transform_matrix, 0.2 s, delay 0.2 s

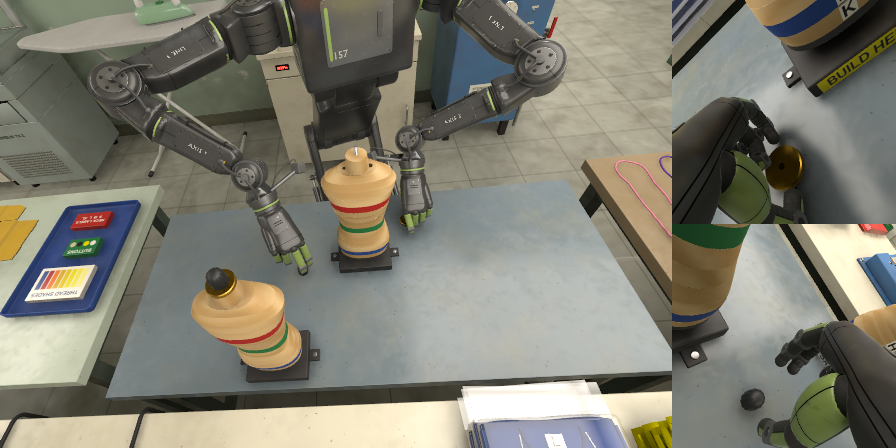R 418 -278 76, -1 -1 -100, 96 28 -1, 54, tips 14 12 124, 24 81 125, 6 81 126, -10 40 66, -22 39 59. L 361 29 -1, 1 1 -100, -97 24 -1, 31, tips 16 -15 109, 15 -79 110, 6 -43 74, -10 -40 66, -21 -39 60. Base. Camera 881 -232 738, -62 8 -78, 27 96 -11
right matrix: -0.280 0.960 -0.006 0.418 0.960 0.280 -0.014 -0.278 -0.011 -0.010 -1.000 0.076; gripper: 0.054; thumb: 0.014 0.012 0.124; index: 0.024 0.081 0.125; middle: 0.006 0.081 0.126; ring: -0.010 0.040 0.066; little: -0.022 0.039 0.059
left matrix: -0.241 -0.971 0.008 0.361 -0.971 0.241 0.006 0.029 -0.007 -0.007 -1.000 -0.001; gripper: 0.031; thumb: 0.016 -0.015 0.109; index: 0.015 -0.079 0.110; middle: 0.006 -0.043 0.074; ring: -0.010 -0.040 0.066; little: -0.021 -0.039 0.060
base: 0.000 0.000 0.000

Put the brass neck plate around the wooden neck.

right matrix: -0.280 0.960 -0.006 0.418 0.960 0.280 -0.014 -0.278 -0.011 -0.010 -1.000 0.075; middle: 0.006 0.082 0.126; little: -0.021 0.039 0.059
left matrix: -0.238 -0.971 0.006 0.361 -0.971 0.238 0.007 0.029 -0.009 -0.004 -1.000 0.003; gripper: 0.006; thumb: 0.018 -0.038 0.101; index: 0.019 -0.056 0.099; middle: 0.006 -0.043 0.070; ring: -0.010 -0.040 0.062; little: -0.020 -0.040 0.055
